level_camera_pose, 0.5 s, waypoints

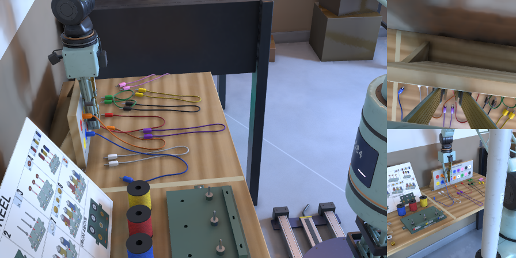R -301 691 1092, 0 100 0, -11 0 99, 14. Base. Camera 766, -1 56 83, 100 2 0
R425673523500600500489500599014 B500500500

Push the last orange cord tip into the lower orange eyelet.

R427671523500600500489500599019
